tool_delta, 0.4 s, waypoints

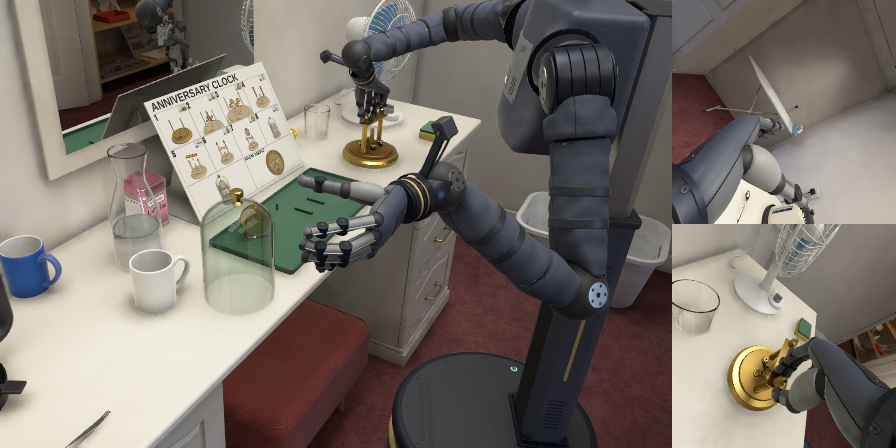R 116 626 1657, 0 100 0, 53 0 85, 20, tips 15 29 124, 24 64 126, 6 64 125, -10 41 59, -22 40 53. L -12 372 671, -99 -12 -11, -10 -10 99, 96, tips 15 12 123, 21 -106 124, 4 -106 125, -13 -107 122, -28 -104 102. Camera 762, 3 51 86, 100 -5 0

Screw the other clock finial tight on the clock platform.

R500500501500500494504t500498500i500502500m500502500r500499505l501498504 L500500500500500500500
